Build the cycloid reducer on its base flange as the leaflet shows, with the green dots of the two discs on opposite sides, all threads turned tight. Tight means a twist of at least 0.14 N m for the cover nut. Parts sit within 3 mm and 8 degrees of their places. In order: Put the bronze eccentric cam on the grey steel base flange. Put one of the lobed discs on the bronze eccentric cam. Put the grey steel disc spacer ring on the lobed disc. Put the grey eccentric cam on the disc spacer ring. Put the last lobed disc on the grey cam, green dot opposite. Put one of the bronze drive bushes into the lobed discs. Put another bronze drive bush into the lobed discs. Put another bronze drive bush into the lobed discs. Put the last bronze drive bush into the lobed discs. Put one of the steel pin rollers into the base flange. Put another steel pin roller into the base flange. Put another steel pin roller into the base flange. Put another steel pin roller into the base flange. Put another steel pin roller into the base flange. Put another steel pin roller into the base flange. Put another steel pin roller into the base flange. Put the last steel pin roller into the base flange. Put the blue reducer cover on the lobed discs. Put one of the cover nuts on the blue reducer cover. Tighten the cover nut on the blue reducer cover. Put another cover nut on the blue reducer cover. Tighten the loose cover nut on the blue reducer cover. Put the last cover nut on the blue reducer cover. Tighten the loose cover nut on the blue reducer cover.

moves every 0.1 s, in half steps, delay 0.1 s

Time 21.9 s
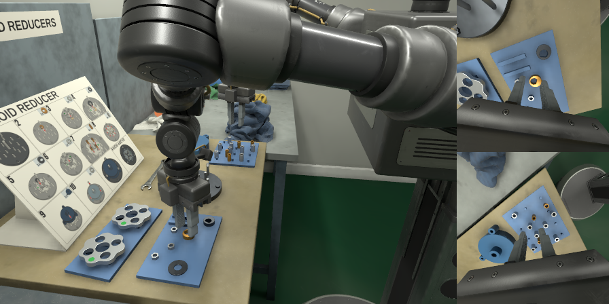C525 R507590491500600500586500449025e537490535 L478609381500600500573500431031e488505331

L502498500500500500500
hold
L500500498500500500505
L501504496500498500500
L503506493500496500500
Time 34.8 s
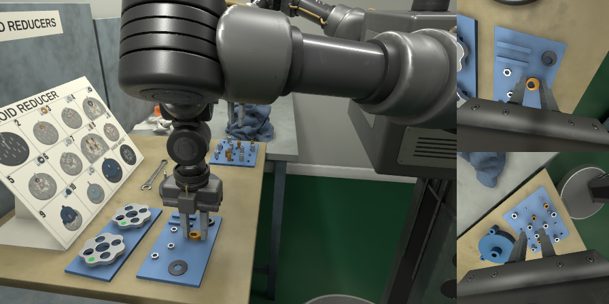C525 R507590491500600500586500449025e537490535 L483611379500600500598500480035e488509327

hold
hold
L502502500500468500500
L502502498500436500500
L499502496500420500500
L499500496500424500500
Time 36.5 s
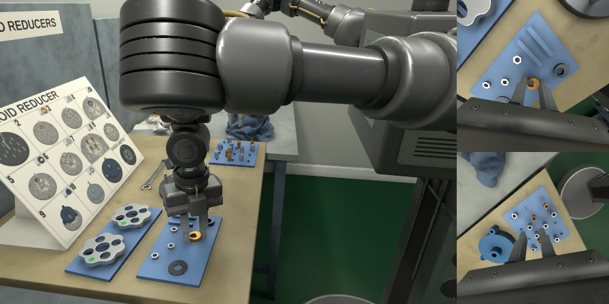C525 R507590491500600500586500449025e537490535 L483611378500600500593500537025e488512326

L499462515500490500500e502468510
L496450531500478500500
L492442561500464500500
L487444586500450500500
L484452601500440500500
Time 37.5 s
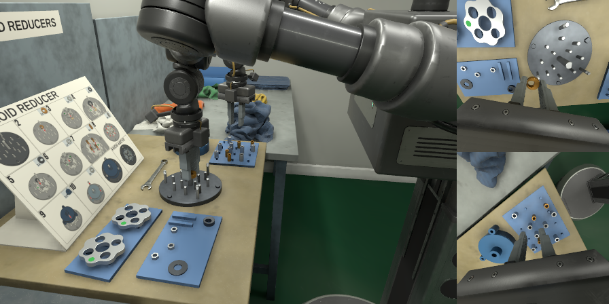C525 R507590491500600500586500449025e537490535 L478592414501600500542500591025e487501355

L488502590500458502500
L491510565500472500500
L493508534500486500500
L498502511
hold
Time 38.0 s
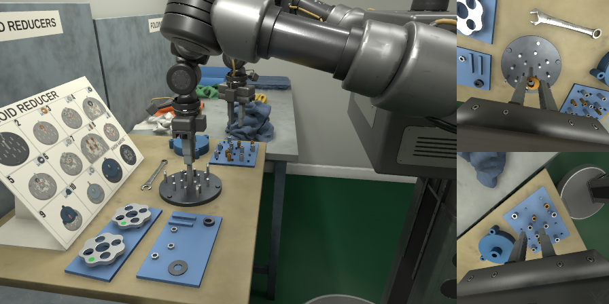C525 R507590491500600500586500449025e537490535 L475593432500600499516500599025e490503376

hold
hold
L498502498
L497506496
L497508495
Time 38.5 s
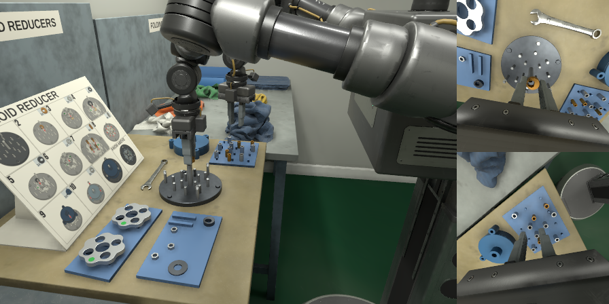C525 R507590491500600500586500449025e537490535 L475593432500600500516500599025e490503376

L499506496
L500504498
L500504500500500502500
L500504500
L500504500
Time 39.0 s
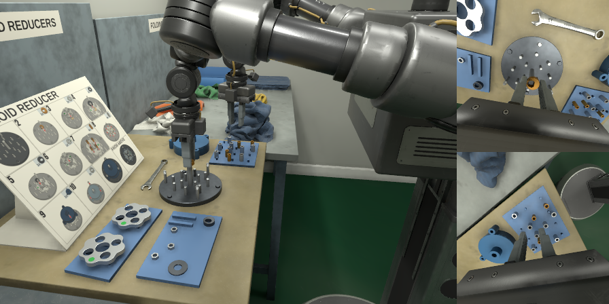C525 R507590491500600500586500449025e537490535 L475595431500600500516500599025e490505375

L500506500
L500508500
L500510500
L500512500
L502512500
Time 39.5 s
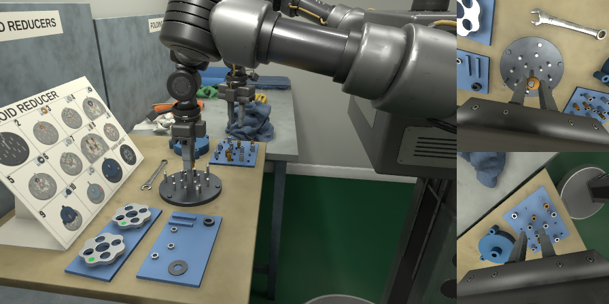C525 R507590491500600500586500449025e537490535 L475597431500600500516500599025e490506376

L502512500
L500512500
L500512500
L500510500
L500510500
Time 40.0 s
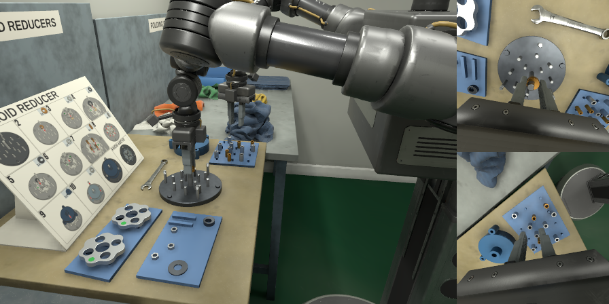C525 R507590491500600500586500449025e537490535 L475600431500600500516500599025e489508376

L500512500
L502512500
L502512500
L500512500
L500512500
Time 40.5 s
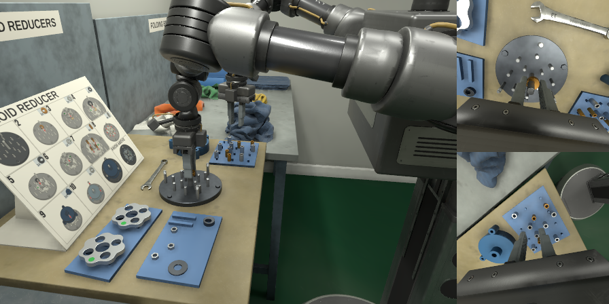C525 R507590491500600500586500449025e537490535 L475603431500600500516500599025e489510376

L500512500
L500512500
L500512500
L500510500
L500510500
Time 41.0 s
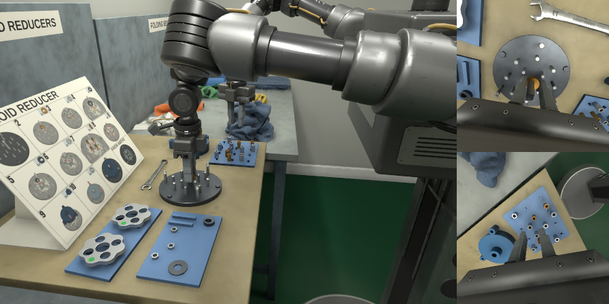C525 R507590491500600500586500449025e537490535 L475606431500600500516500599025e489512377

L500512500
L500512500
L500512498
L502510500
L502510500
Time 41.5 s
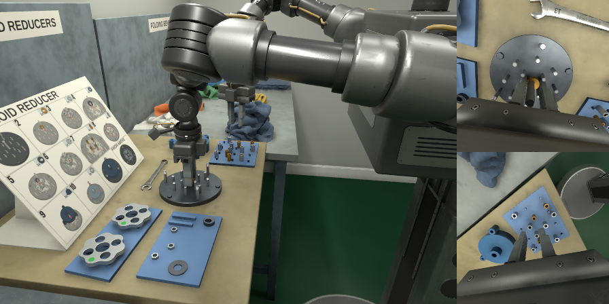C525 R507590491500600500586500449025e537490535 L475609431500600500516500599025e489515377

L500508500
hold
hold
L500502500500500500510
L500502500500500500509
hold
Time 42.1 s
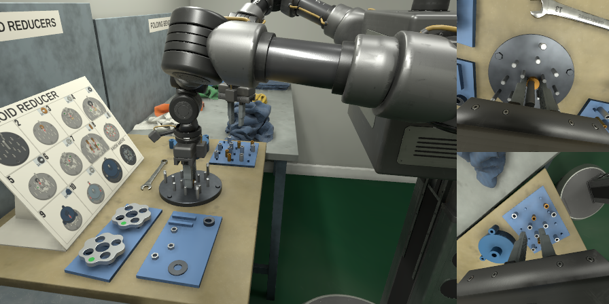C525 R507590491500600500586500449025e537490535 L475611431500600500516500599025e488516377

hold
L500498500
L500488500
L500476500
L502460498
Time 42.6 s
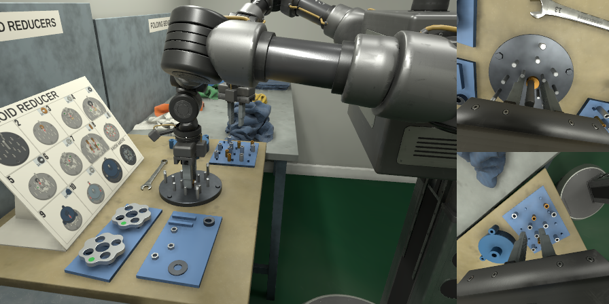C525 R507590491500600500586500449025e537490535 L475609431500600500516500599034e488515377

L502448498
L500438500
L498434498500500500540
L481446475500496498540e503456475
L459466447500490498540
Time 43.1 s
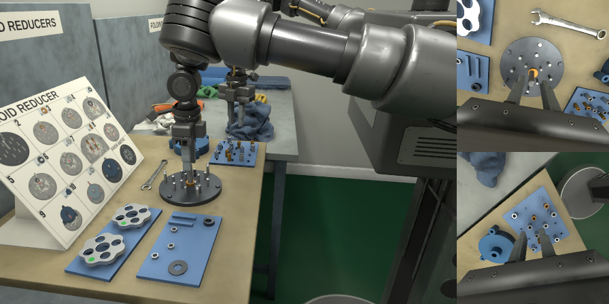C525 R507590491500600500586500449025e537490535 L475595431499600500516500599035e489506375

L440488425500486500540
L431504414500482500540
L428516409500480500527
L430522410500478500500
L431530414500478500500
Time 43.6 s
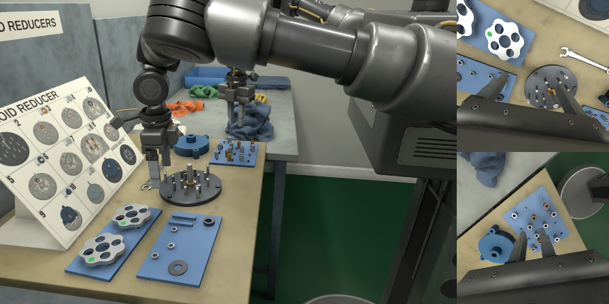C525 R507590491500600500586500449025e537490535 L459594411500600500501500600098e487504361

L434536420500480500500
L448540435500486500500
L464540452500490502500
L483526477
L494510491
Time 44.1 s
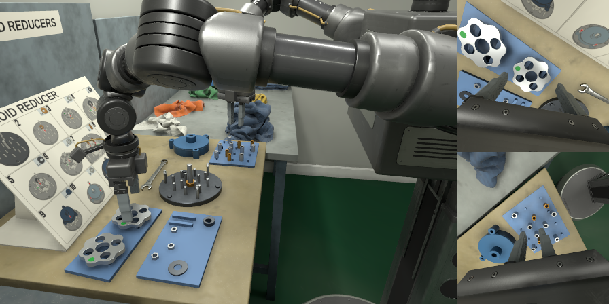C525 R507590491500600500586500449025e537490535 L446604394500600501488499599098e485511352

L500500500498500500500
hold
hold
L500508500500498500500
L500514502
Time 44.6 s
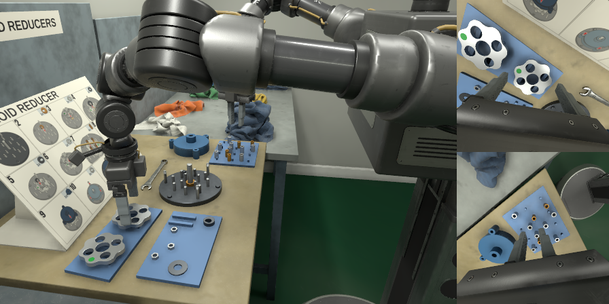C525 R507590491500600500586500449025e537490535 L445604394500600500487500599098e485512352

L500520502500498500500
L500520502
L500518500
L500512500
hold
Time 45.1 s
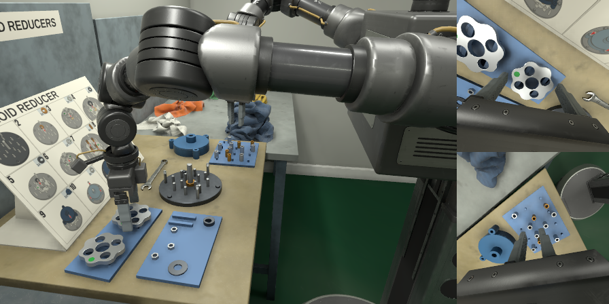C525 R507590491500600500586500449025e537490535 L445609394500600500486500599098e484515353

hold
L500500500500500500474
hold
hold
hold
hold
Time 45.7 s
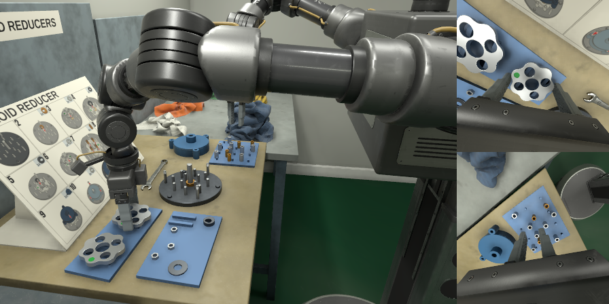C525 R507590491500600500586500449025e537490535 L445609394500600500486500599084e484516353

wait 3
L500490500
L502478502
L511458514
L524444530500498500500
L544436554500496500500
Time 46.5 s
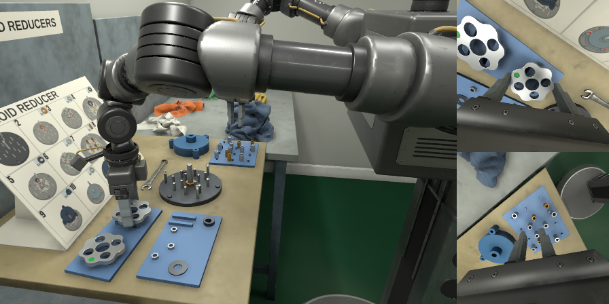C525 R507590491500600500586500449025e537490535 L446606395500600500486500599084e485514353

L560442575500494500500e509458533
L571454589500492500500e512460547
L575466595500492500500e514462560
L577478596500492500500e516476566
L574486593500494500500e516488568
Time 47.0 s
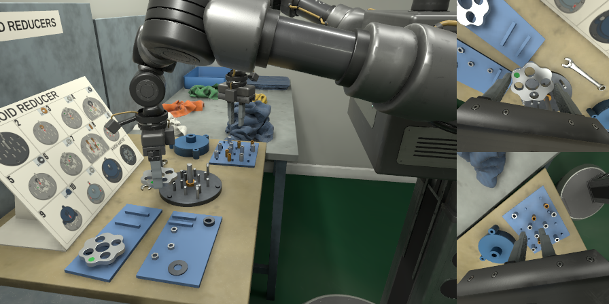C525 R507590491500600500586500449025e537490535 L461593414500600500481500598084e487504362

L563500579500496500500e512504561
L547506558e510508547
L527506531502498498500e505506525
hold
hold
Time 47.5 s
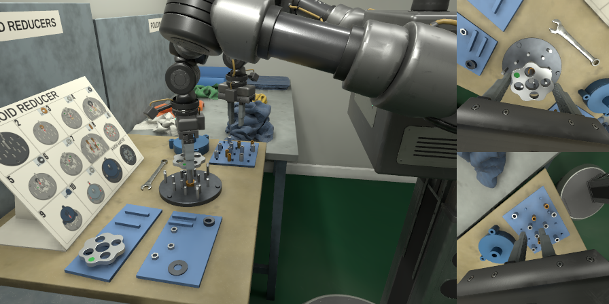C525 R507590491500600500586500449025e537490535 L475593431500600500477500597084e490503375

L500498498
hold
L500502500
L500506500
L500514500
